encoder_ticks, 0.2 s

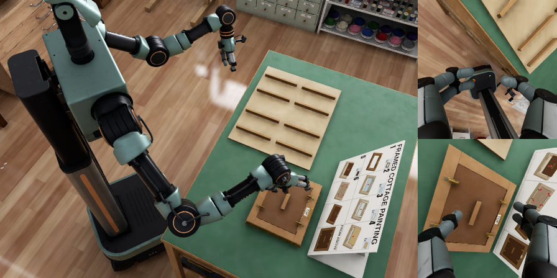R joints 10 51 94 50 -79 29, 544 -495 913, 40 -1 -92, 83 -43 36, 91, tips 0 -55 146, 12 54 147, -12 54 147. L joints 47 -6 62 17 -110 90, 621 109 926, -6 -33 -94, -16 -93 33, 41, tips 0 30 129, 12 -29 131, -12 -29 131. Torso joints 722. Base. Camera 37 -912 2153, 23 50 -84, 90 -44 -2
2164,2628,3118,2614,1146,2373,91,0,-55,146,12,54,147,-12,54,147,2582,1982,2751,2236,799,3073,41,0,30,129,12,-29,131,-12,-29,131,722,0,0,2048

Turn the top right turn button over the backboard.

2165,2610,3160,2562,1113,2506,92,0,-54,145,12,54,147,-12,54,147,2582,1982,2751,2237,799,3072,41,0,29,129,12,-29,131,-12,-28,131,722,0,0,2048
